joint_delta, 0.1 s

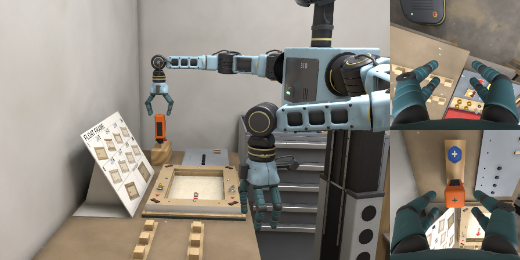R joints 92 72 -92 61 -89 91 6, 478 -569 219, 0 1 -100, -96 29 1, 66, tips 19 -41 131, 19 41 131, -19 41 131, -19 -40 131. L joints 63 81 -76 119 -100 81 129, 391 336 137, 0 0 -100, 0 100 0, 59, tips 18 38 131, 19 -38 131, -19 -38 131, -19 38 131. Torso joints 807. Base. Camera 716 1031 503, -24 -95 -22, -97 24 1

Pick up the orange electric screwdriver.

R470492439488538417493501i500500500m500500501r500500500 L488500514500499503500501i500499500m500500500r500500500 B500500500
